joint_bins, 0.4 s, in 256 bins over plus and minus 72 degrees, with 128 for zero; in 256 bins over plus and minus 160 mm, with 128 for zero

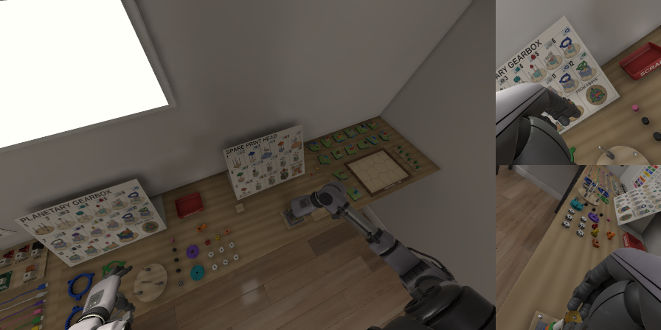R joints -17 38 110 69 -74 -67, 318 -336 104, -1 -1 -100, 27 96 -1, 10, tips 14 35 124, 22 61 125, 5 60 125, -11 40 61, -27 37 56. L joints -19 19 133 11 -76 14, 369 319 220, 0 0 -100, -100 0 0, 96, tips 15 12 123, 26 -105 124, 5 -106 125, -16 -106 122, -40 -102 103. Torso joints 711. Base. Head -28 58. Camera 221 -33 910, 47 -25 -85, -47 -88 0

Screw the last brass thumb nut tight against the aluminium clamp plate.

108 106 143 55 162 226 0 129 131 127 128 127 128 128 127 128 128 129 125 128 128 126 128 128 128 128 128 128 255 128 128 128 128 128 128 128 128 128 128 128 128 128 128 128 128 128 128 128 128 128
